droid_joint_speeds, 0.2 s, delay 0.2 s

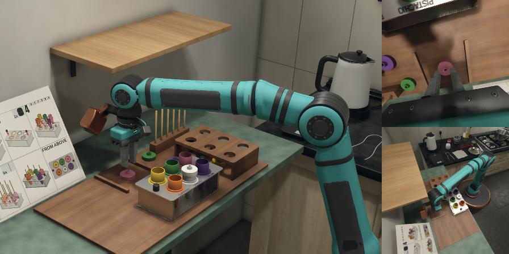R joints -35 13 83 0 83 18, 662 425 960, 0 0 -100, -29 96 0, 24. Camera -778 1282 1885, 72 -54 -43, -58 -81 4

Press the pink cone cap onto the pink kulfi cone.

[0.00, 0.00, 0.09, 0.00, -0.10, 0.00, 0.78]
